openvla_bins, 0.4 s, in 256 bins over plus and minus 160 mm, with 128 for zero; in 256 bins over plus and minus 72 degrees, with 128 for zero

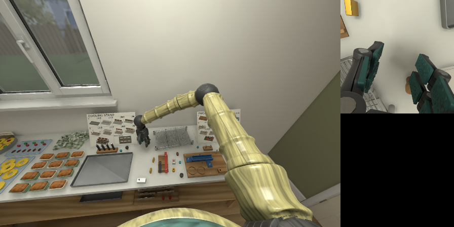R -212 240 937, 0 81 59, -90 -25 35, 52. Base. Camera 869, 0 -80 -60

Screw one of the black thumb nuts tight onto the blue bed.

52 122 142 128 112 115 118 128 128 128
